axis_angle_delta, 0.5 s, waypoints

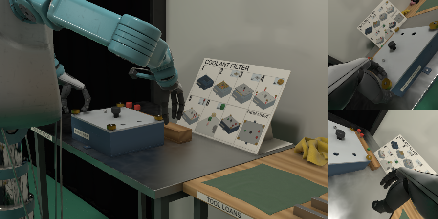R 416 -284 147, 0 0 -100, 91 41 0, 49, tips 16 15 124, 23 79 125, 6 79 125. L 303 126 111, 0 0 -100, -98 18 0, 47, tips 15 -16 124, 24 -77 125, 6 -77 126. Base. Camera -445 -1349 511, 60 76 -24, 79 -62 0

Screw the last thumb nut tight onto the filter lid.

right position: 0.0 0.0 0.0; gripper: 4.8; thumb: 0.1 0.0 0.0; index: 0.0 0.0 0.0; middle: 0.0 0.0 0.0
left position: 0.0 -0.2 -0.2; rotation: 0.00 0.00 1.00 35.9; gripper: 4.7; thumb: 0.0 0.0 0.0; index: 0.0 0.0 0.0; middle: 0.0 0.0 0.0
